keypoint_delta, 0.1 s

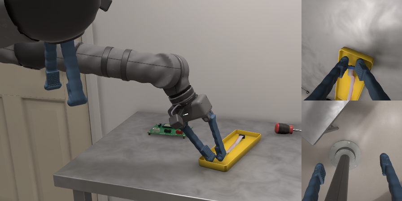R -173 188 718, 0 100 0, 51 0 -86, 124. L 143 428 920, 45 89 -1, -75 38 53, 16. Camera 459, -1 29 96, 100 5 0

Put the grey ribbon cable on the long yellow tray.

L500500500491504506509495494
